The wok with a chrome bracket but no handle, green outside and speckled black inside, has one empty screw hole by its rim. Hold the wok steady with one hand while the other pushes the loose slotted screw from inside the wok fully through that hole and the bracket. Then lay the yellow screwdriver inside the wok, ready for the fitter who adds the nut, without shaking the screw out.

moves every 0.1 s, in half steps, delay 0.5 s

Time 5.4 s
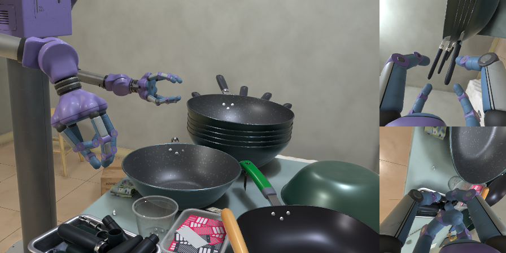C516 R451589460542589482560458432020t500480679i523500679m500520679r526500614 L485579651592491462475559423087t500554679i553500678m500447678r447500678

R497528505506526485500 L493522430501538490500
R496526507506526485500 L494524426500538492500
R497524510508526486500 L497526425502538494500
R497524512508526486500 L499526423501538496500
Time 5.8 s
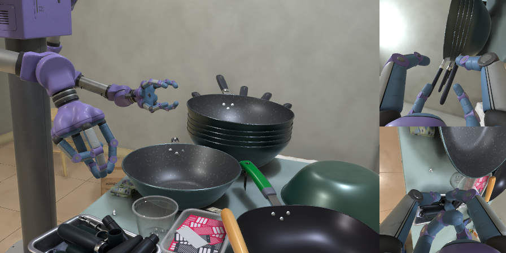C516 R450594460546586477542456420020t500480679i523500679m500520679r526500613 L481583638580480444465560428087t500554679i553500678m500447678r447500678

R499522512508526486500 L498526421503538497500
R500520515506526483500 L498526419505540497500
R500518515506526483500 L499526417504540499500
R500518516508526484500 L499526415506538500500
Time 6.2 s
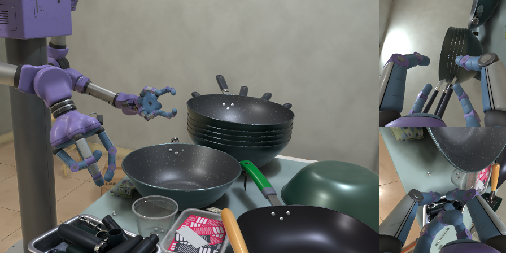C516 R449600461550582472521458412020t500480679i523500679m500520679r526500613 L479588622561474425451562439087t500554679i553500678m500447678r447500678

R500516515508526484500 L499524409509538498500
R500516515508524484500 L500522405511538499500
R500518515508524484500 L501520401513536499500
R500518515508524484500 L502518399515534498500
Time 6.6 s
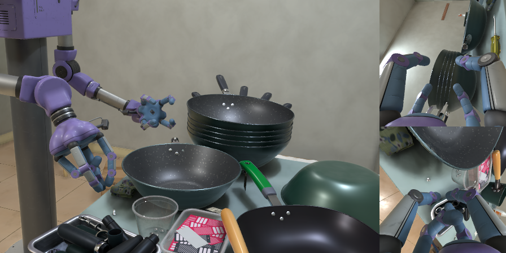C516 R449605464554577466495463407020t500480679i523500679m500520679r526500613 L477594603534474410436564458087t500554679i553500678m500447678r447500678

R500518515508524484500 L506516398519530497500
R500520515510524484500 L509516395522528495500
R498520514510526484500 L509514401524524496500
R498520514510526484500 L511514412526520494500
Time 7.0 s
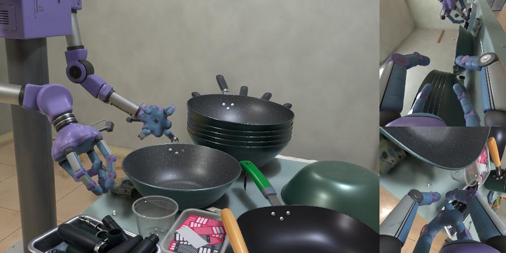C516 R449608467556573461474471408020t500480679i523500679m500520679r526500613 L475600582508479403428567480087t500554679i553500678m500447678r447500678

R500522516508524484500 L509514428526516494500
R500524515508524484500 L509510442522512495500
R500522515509526482500 L509510457520508495500
R500522515508524484500 L511508468518504494500
